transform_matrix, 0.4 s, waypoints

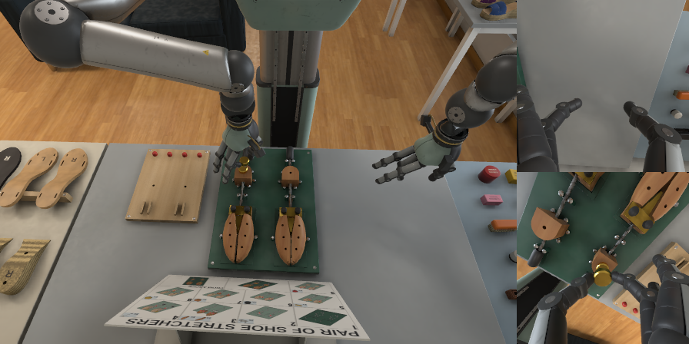R 322 -123 117, 0 0 -100, 66 -76 0, 22, tips 0 -21 144, 23 79 145, 0 19 146, -23 77 145. L 373 325 137, 0 0 -100, -2 100 0, 62, tips 0 41 145, 23 -102 129, 0 -39 146, -23 -102 129. Base. Camera 814 -42 775, -57 -5 -82, -5 100 -2
right matrix: 0.755 0.656 0.001 0.322 0.656 -0.755 0.003 -0.123 0.003 -0.001 -1.000 0.117; gripper: 0.022; thumb: 0.000 -0.021 0.144; index: 0.023 0.079 0.145; middle: 0.000 0.019 0.146; ring: -0.023 0.077 0.145
left matrix: -1.000 -0.019 -0.002 0.373 -0.019 1.000 -0.002 0.325 0.002 -0.002 -1.000 0.137; gripper: 0.062; thumb: 0.000 0.041 0.145; index: 0.023 -0.102 0.129; middle: 0.000 -0.039 0.146; ring: -0.023 -0.102 0.129
base: 0.000 0.000 0.000

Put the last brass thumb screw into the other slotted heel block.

right matrix: 0.275 0.961 -0.002 0.310 0.961 -0.275 0.005 -0.011 0.004 -0.003 -1.000 0.112; gripper: 0.008; thumb: 0.000 -0.009 0.140; index: 0.023 0.078 0.145; middle: 0.000 0.000 0.139; ring: -0.023 0.077 0.146
left gripper: 0.063; index: 0.023 -0.103 0.129; middle: 0.000 -0.039 0.147; ring: -0.023 -0.102 0.130
